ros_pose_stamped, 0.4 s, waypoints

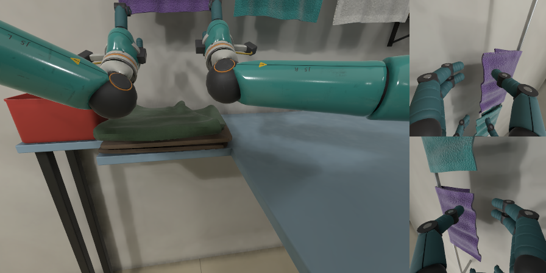R 720 -108 1056, 86 -3 50, 50 -1 -87, 50, tips 0 -34 145, 12 33 146, -12 33 147. L 713 81 1038, 87 -2 50, -50 2 87, 50, tips 0 34 145, 12 -33 147, -12 -33 147. Base. Head -8 23. Camera 192 -14 979, 91 -14 -39, -15 -99 0
right_pose: {position: {x: 0.7198, y: -0.1084, z: 1.0556}, orientation: {x: -0.345, y: 0.361, z: -0.622, w: 0.603}}
right_gripper: {position: 0.0498}
right_thumb: {thumb_x: 0.0000, thumb_y: -0.0340, thumb_z: 0.1454}
right_index: {index_x: 0.0115, index_y: 0.0331, index_z: 0.1465}
right_middle: {middle_x: -0.0115, middle_y: 0.0329, middle_z: 0.1467}
left_pose: {position: {x: 0.7133, y: 0.0809, z: 1.0377}, orientation: {x: 0.356, y: 0.353, z: 0.603, w: 0.621}}
left_gripper: {position: 0.0497}
left_thumb: {thumb_x: 0.0000, thumb_y: 0.0340, thumb_z: 0.1454}
left_index: {index_x: 0.0115, index_y: -0.0329, index_z: 0.1470}
left_middle: {middle_x: -0.0115, middle_y: -0.0328, middle_z: 0.1469}
base: {forward: 0.0000, left: 0.0000, turn_left: 0.000}
head: {pan: -0.148, tilt: 0.398}

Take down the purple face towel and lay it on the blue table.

right_pose: {position: {x: 0.7296, y: -0.1085, z: 1.0615}, orientation: {x: -0.328, y: 0.347, z: -0.630, w: 0.613}}
right_gripper: {position: 0.0499}
right_thumb: {thumb_x: 0.0000, thumb_y: -0.0342, thumb_z: 0.1454}
right_index: {index_x: 0.0115, index_y: 0.0331, index_z: 0.1464}
right_middle: {middle_x: -0.0115, middle_y: 0.0331, middle_z: 0.1466}
left_pose: {position: {x: 0.7230, y: 0.0810, z: 1.0439}, orientation: {x: 0.339, y: 0.338, z: 0.611, w: 0.630}}
left_gripper: {position: 0.0498}
left_thumb: {thumb_x: 0.0000, thumb_y: 0.0341, thumb_z: 0.1454}
left_index: {index_x: 0.0115, index_y: -0.0329, index_z: 0.1469}
left_middle: {middle_x: -0.0115, middle_y: -0.0329, middle_z: 0.1468}
base: {forward: 0.0001, left: 0.0000, turn_left: 0.000}
